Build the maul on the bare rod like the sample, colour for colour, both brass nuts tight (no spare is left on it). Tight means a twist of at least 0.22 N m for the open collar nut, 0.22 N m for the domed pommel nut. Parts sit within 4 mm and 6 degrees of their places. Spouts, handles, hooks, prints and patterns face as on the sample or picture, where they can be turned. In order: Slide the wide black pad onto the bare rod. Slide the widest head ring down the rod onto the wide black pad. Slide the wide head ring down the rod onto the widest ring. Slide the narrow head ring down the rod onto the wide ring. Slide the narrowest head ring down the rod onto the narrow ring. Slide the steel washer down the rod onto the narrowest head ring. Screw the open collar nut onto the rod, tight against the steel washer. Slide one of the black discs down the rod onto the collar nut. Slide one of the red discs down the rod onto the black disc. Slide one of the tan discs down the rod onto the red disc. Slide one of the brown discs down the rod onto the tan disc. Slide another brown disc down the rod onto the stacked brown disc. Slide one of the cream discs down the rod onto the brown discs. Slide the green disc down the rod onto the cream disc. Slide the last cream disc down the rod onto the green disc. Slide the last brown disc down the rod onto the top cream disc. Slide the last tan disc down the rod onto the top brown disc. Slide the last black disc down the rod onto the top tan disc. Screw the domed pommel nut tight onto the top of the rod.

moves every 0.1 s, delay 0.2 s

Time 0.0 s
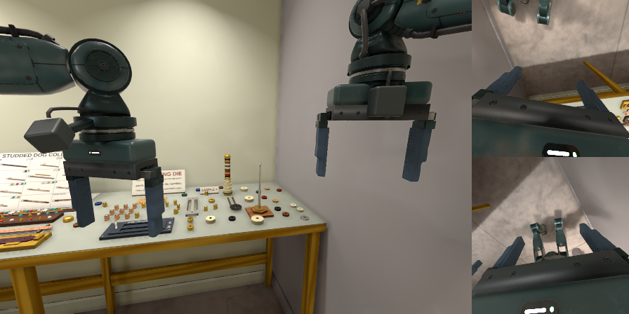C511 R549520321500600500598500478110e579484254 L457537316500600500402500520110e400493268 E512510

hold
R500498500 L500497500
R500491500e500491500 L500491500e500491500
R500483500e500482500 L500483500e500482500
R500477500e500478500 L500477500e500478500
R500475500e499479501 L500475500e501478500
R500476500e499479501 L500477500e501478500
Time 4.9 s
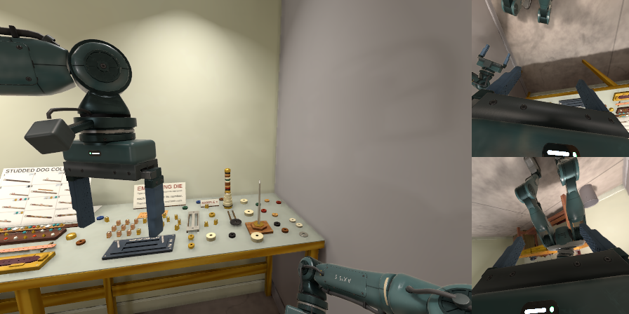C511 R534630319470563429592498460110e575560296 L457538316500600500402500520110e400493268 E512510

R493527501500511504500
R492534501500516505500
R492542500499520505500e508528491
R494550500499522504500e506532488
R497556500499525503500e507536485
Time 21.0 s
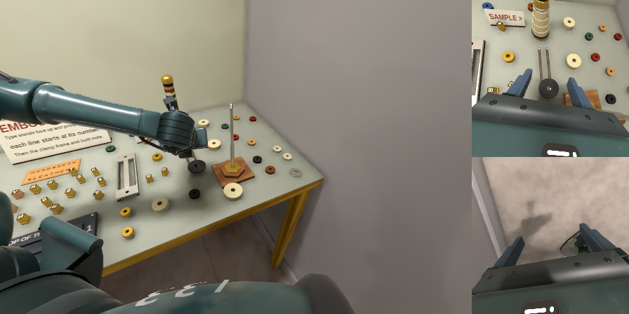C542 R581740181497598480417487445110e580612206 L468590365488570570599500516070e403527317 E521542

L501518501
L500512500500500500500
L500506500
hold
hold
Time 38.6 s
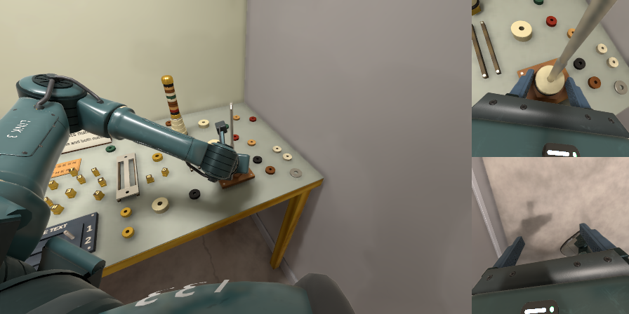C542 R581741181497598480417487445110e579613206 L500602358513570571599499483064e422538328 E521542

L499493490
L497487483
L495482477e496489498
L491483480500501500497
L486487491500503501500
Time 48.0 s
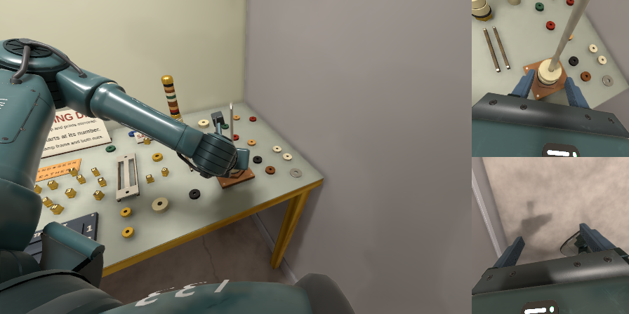C542 R581741181497598480417487445110e579613206 L499591350512570570599500483058e423525327 E521542

L503458521500487500500e511478497
L500457527499490500500e503482495
L495459532500493500500e496485493
L490464535500496500500
L488467538500498500500
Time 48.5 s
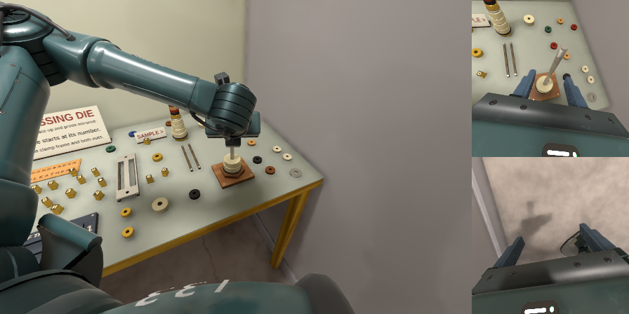C542 R581741181497598480417487445110e578613206 L500570358499570571600500502057e427515326 E521542

L484473541
L481479543501498500500
L479490545501496500500
L479501546500494500500e501504502
L478513544500492500500
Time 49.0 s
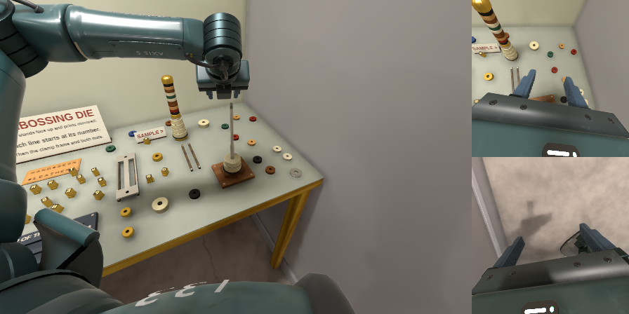C542 R581740181497598480417487445110e579613206 L492553379494570571600500508057e421512323 E521542

L479522541501490500500
L481531538501489500500
L483536535500489501500
L483539532500490501500
L484539531501490500500
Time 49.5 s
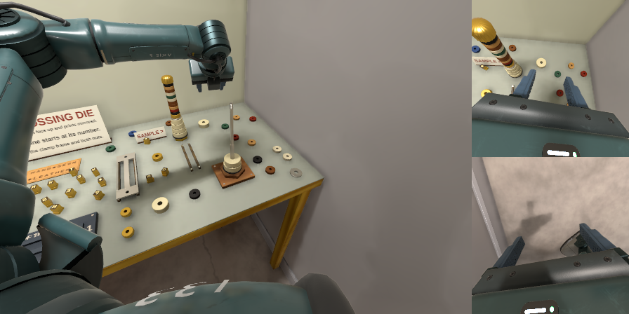C542 R581740181497598480417487445110e579613206 L481561403483570569597500524057e425517326 E521542

L484540531501490500500
L484540530501490500500
L485541529500490500500
L487541526500490500500
L492538517501494500500
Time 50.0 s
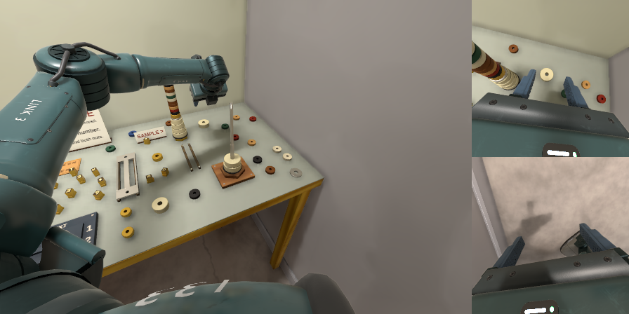C542 R581740181497598480417487445110e579613206 L472582421470570565591500542057e436529332 E521542

L496533508501498500500
L499523503
L501514501500500500500
L501506500
hold
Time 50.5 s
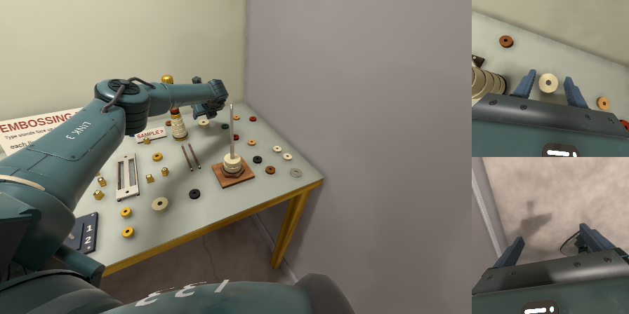C542 R581740181497598480417487445110e579613206 L468600429464570562586500550057e448542333 E521542

hold
L501505500
L501511500
L500515500
L499515500
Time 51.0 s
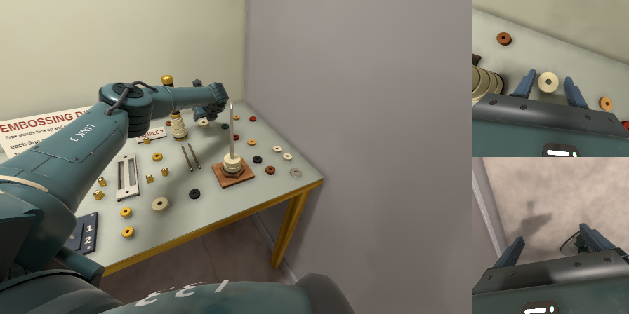C542 R581740181497598480417487445110e579613206 L468602429464570562586500550057e449544333 E521542

L500511500
L501507500
hold
hold
L500500500500500500480
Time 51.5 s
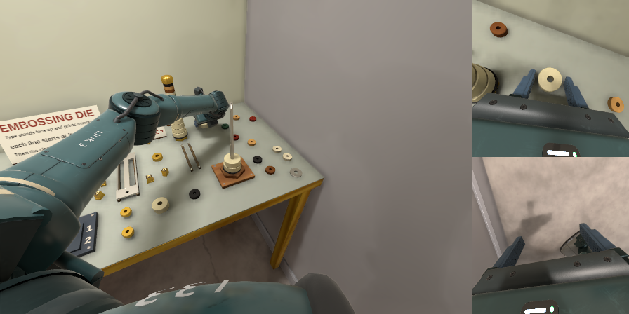C542 R581740181497598480417487445110e579613206 L468609429464570562586500550057e451548333 E521542

hold
hold
hold
hold
hold
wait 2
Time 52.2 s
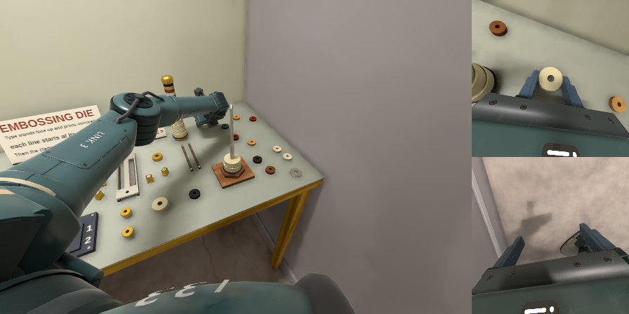C542 R581740181497598480417487445110e579613206 L468609429464570562586500550044e451548333 E521542

hold
L500500500500500500490
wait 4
L500492500
L500481499
L501468497e488475501
L504459493500502500500
L507455485500505500500
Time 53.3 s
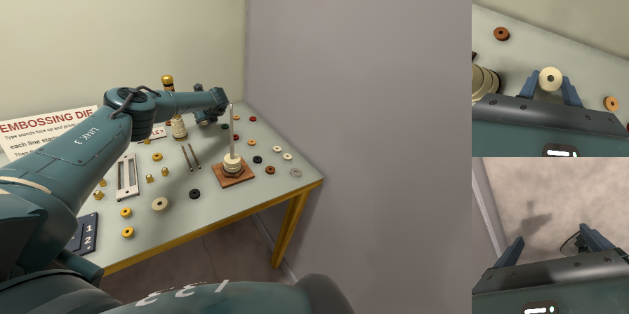C542 R581740181497598480417487445110e579613206 L468604429464570562587500550044e450545333 E521542

L510455477500508500500
L512456473500508500500
L513457472500508500500
L514458470500509500500
L515460469499509500500
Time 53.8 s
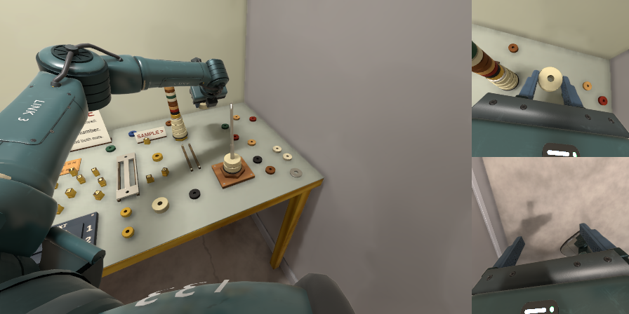C542 R581740181497598480417487445110e579613206 L473579418472569566592500540044e435528331 E521542

L516461467499509500500
L517463466500510500500
L517465464500511500500e485481489
L518467463499511500500e488481489
L519469460499511500500
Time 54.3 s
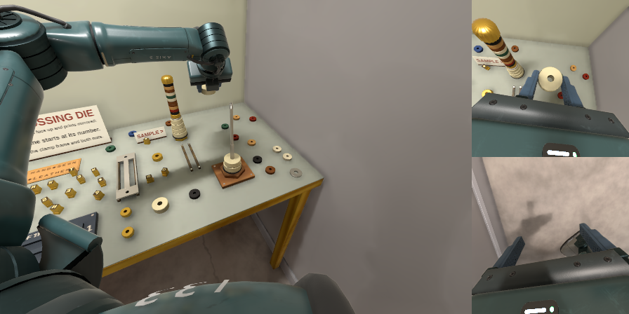C542 R581740181497598480417487445110e579613206 L481558400484569570597500523044e424517326 E521542

L520473459500512500500
L521477457500513500500
L522481455499513500500
L522486456499512500500
L520492458500511500500
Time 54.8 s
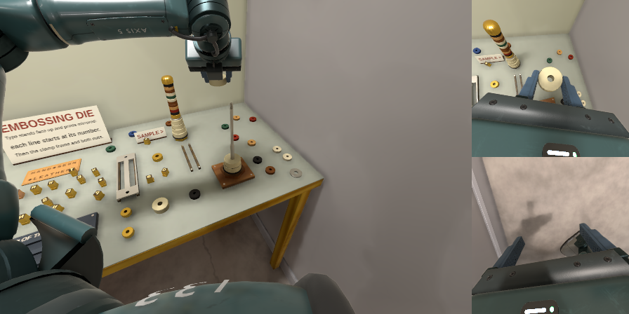C542 R581741181497598480417487445110e578613206 L491543377499569572600500500044e418509320 E521542

L516500467500509500500e500494497
L511507478499506500500e501496498
L506512489499503500500
L502514496
L500512500
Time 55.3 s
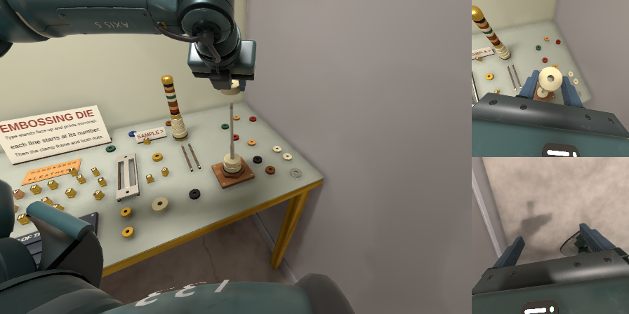C542 R581740181497598480417487445110e579613206 L499542359511570571599501484044e417505318 E521542

L500508501
L500504500
hold
hold
hold
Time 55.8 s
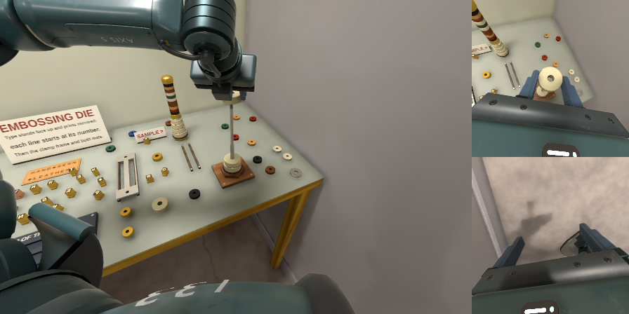C542 R581740181497598480417487445110e579613206 L500547359511570571599501484044e418507319 E521542

L500501499
L499502498
L499505499
L500509500
L500517500
L500525500
L500534500
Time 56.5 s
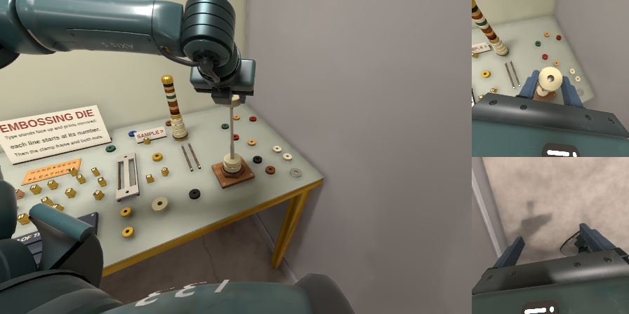C542 R581740181497598480417487445110e579613206 L499549358511570571599501484044e417508320 E521542

L500542500e503515508
L500546500e505516508
L500547499e506518509
Re499500500 L500546499e507520509
L500543499e507520508
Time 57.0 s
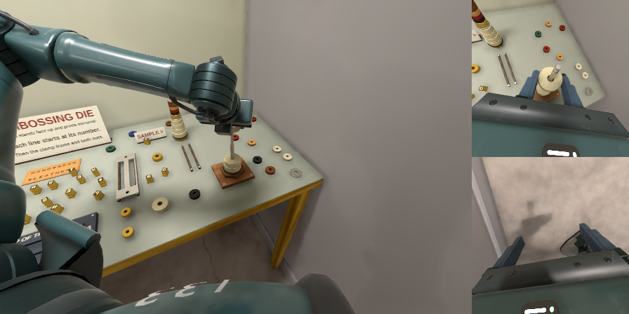C542 R581741181497598480417487445110e579613206 L499569358511570571599500484044e419516323 E521542

L500536500e506518506
Re500500500 L500528500e505514505
L500518499e504508503
Re497500500 L500510500
L500505500
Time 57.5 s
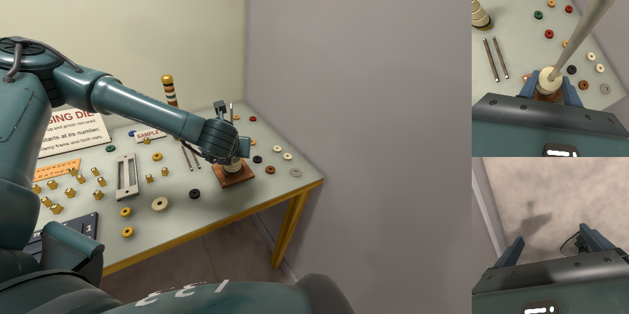C542 R582740181498598480417487445110e579613206 L500590358512570570599500483044e422526327 E521542

hold
hold
L500500500500500500511
hold
hold
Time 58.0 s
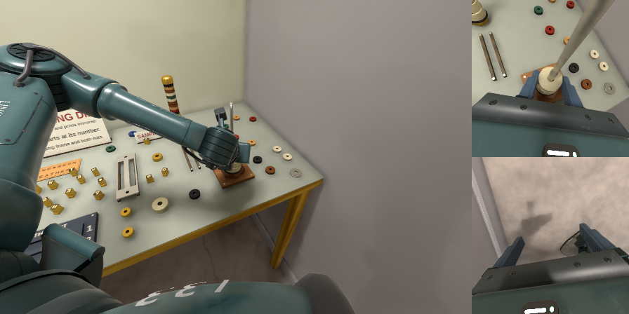C542 R581741181497598480417487445110e579613206 L500593358512570570599500483044e423527328 E521542

hold
L500499499
L499495493
L498490486
L496485480
L496484479500500500497
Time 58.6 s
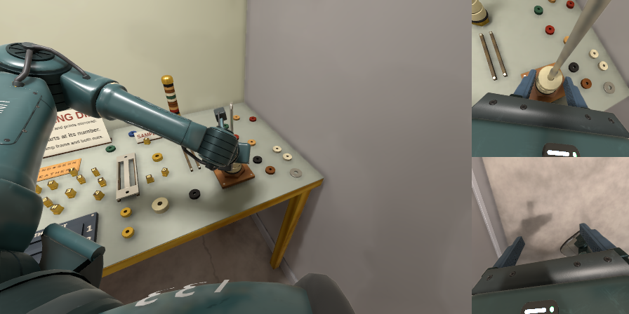C542 R581741181497598480417487445110e579613206 L500592357512570570599500483055e423526328 E521542

L496487486500501500500
L496493494500503500500
L493495502500507500500
L490496508500512500500
L487496510500515500500
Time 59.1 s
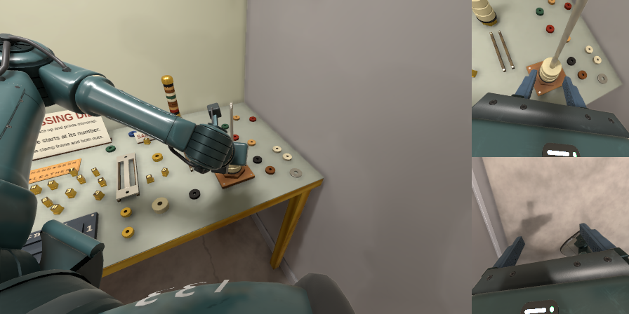C542 R581741181497598480417487445110e579613206 L497585348514570570598500481052e419524326 E521542

L485497509500517500500e459504474
L485497506500518500500
L485498504500517500500
L487499502500513500500
L489500500500510500500
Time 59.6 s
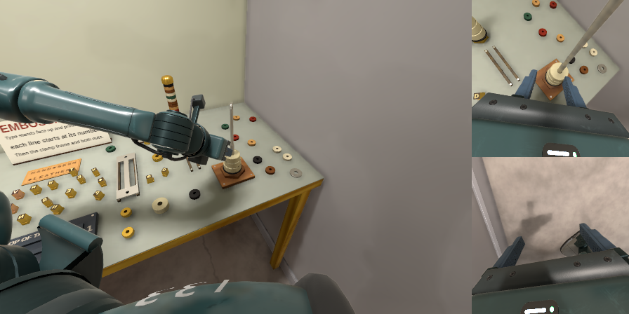C542 R581741181497598480417487445110e578613206 L490583353532570564589500455052e399526314 E521542

L486501498500510500500
L480502496500512500500
L473503490500514501500
L468505484500517501500
L465508476500519500500
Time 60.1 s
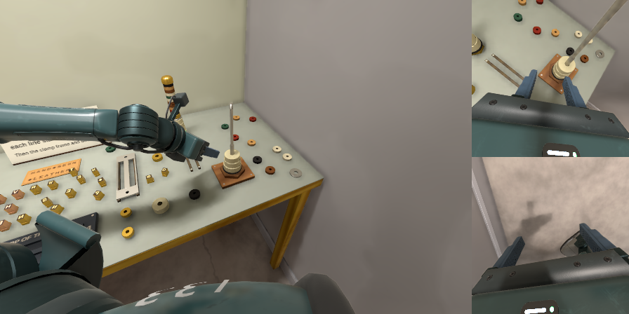C542 R581741181497598480417487445110e578613206 L482584352545570555577501436052e386533299 E521542

L464510471501519500500
L466511467501517500500
L468512466500516500500
L474511471500513501500
L481510478500510501500
